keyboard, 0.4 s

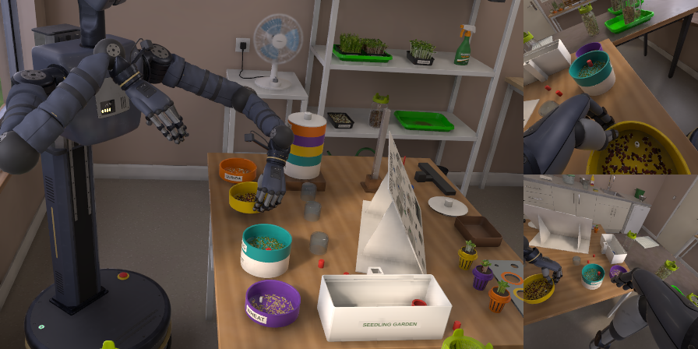R -199 528 1290, 19 94 28, 83 0 -56, 96, tips 15 -12 123, 21 106 124, 4 106 125, -13 107 122, -28 104 102. L 50 821 1441, -33 94 4, -14 -9 99, 0, tips 14 -43 124, 19 -54 126, 4 -53 125, -12 -47 121, -28 -51 109. Base. Camera 885, 4 44 90, 100 -8 0

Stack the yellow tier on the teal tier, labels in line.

L> r7 s1 q4 ring 0 -1 1
